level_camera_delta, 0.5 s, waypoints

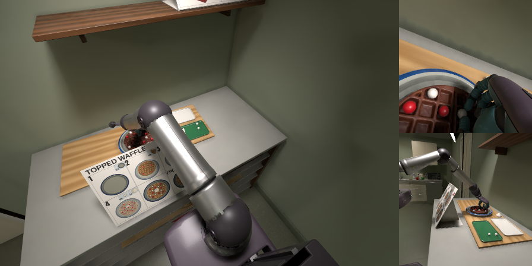R -357 767 651, 0 100 0, -6 0 100, 2, tips 17 34 106, 19 58 108, 6 43 69, -10 41 61, -21 40 55. Base. Camera 807, 0 76 65, 100 0 0

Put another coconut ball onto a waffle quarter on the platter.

R500500500500500500505t500497500i499506500m500500502r500500502l500500501 B500500500
